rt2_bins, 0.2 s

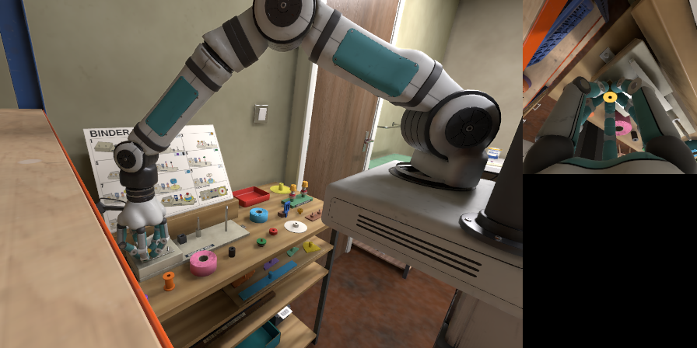R 523 406 63, 0 0 -100, -11 -99 0, 18, tips 0 -16 146, 16 -5 147, 9 14 147, -10 14 147, -16 -5 147. Base. Camera -32 563 458, 68 -66 -31, -68 -73 7

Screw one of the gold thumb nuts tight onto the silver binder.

0 129 128 128 127 129 61 226 128 123 130 134 124 131 132 134 131 124 133 131 121 126 131 128 128 128
